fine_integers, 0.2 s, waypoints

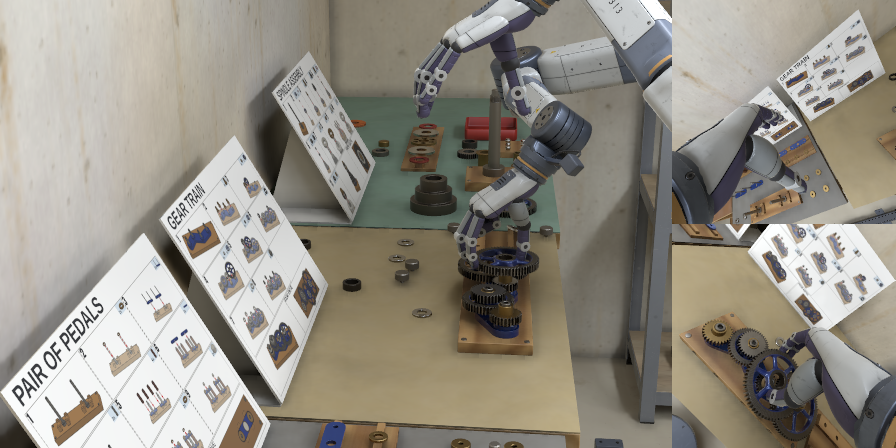R 409 -1 94, 0 0 -100, 95 30 0, 62, tips 15 7 125, 24 83 126, 6 84 125, -10 42 56, -22 42 51. L 441 337 417, 0 0 -100, -100 0 0, 96, tips 15 12 123, 21 -106 124, 4 -106 125, -13 -107 122, -28 -104 102. Base. Camera 415 1651 727, 14 -93 -33, -99 -14 -2
40864,-131,9438,-18621,-25302,42,6157,1504,716,12458,2412,8343,12551,593,8403,12547,-1001,4250,5577,-2205,4223,5095,44066,33729,41735,22211,-22205,-2,9600,1508,1201,12308,2107,-10566,12423,401,-10619,12530,-1251,-10691,12154,-2811,-10437,10222,0,0,0

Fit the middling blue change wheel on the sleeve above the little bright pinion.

40789,-151,7797,-18608,-25295,50,4656,1545,3420,12154,2290,6951,12436,639,7053,12317,-1013,4258,5568,-2156,4179,5124,44003,33705,41735,22215,-22203,0,9600,1508,1201,12308,2107,-10566,12423,401,-10619,12530,-1251,-10691,12154,-2811,-10437,10222,0,5,-3
